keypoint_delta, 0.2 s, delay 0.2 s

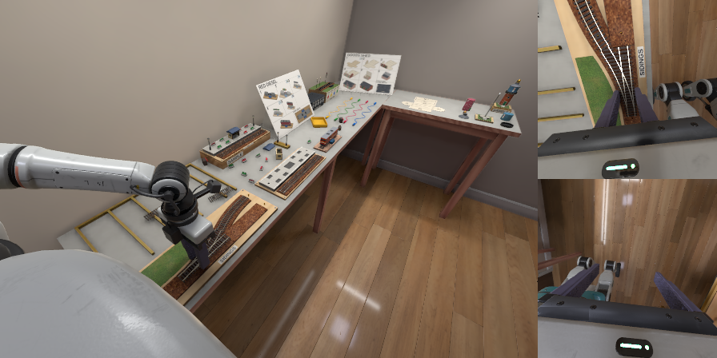R 385 179 -32, 0 100 0, 80 0 -60, 128. L -182 518 314, -1 100 0, 81 1 -58, 35. Base. Head 37 39. Camera 555, 0 63 78, 100 0 0

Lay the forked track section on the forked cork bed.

L500507502499500502506501496 E500500
